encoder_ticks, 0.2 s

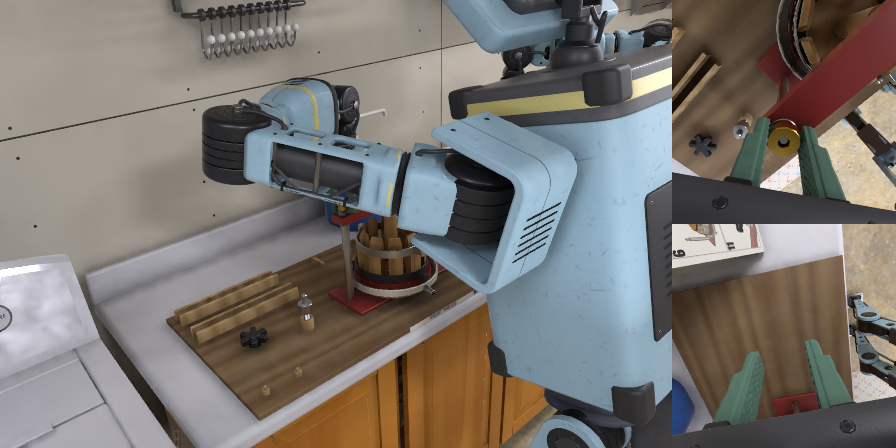R joints 134 70 -116 112 -78 90 -51, 402 -378 266, -1 1 -100, -100 -2 1, 38. L joints 116 38 -98 110 -80 86 13, 426 150 248, 1 0 -100, -84 -54 0, 26. Torso joints 498. Base. Camera -395 777 679, 73 -54 -42, -62 -78 -8
3571,2840,732,3322,1159,3071,1464,38,3370,2475,929,3294,1140,3030,2198,26,498,0,0,2048

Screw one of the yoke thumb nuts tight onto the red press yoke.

3571,2840,732,3323,1159,3072,1464,38,3362,2477,941,3294,1135,3037,2069,23,498,0,0,2048
